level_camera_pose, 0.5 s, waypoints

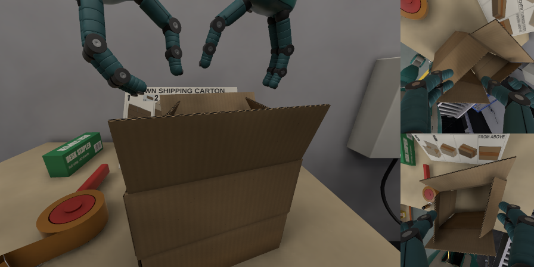R 72 -12 298, -26 96 7, 95 25 19, 114, tips 0 -66 145, 12 65 147, -12 65 147. L -61 -4 225, 37 92 9, 66 -33 67, 51, tips 0 34 145, 12 -33 146, -12 -33 146. Base. Head 0 20. Camera 302, 0 34 94, 100 0 0
R518497324474596507595525519114t500500500i500500500m500500500 L485499306537592509566467567051t500500500i500500500m500500500 B500500500 E500500

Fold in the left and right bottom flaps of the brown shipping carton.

R505498337486598512595510531114t500499500m500501499 L487499295529595511514484598051i500499500m500499500
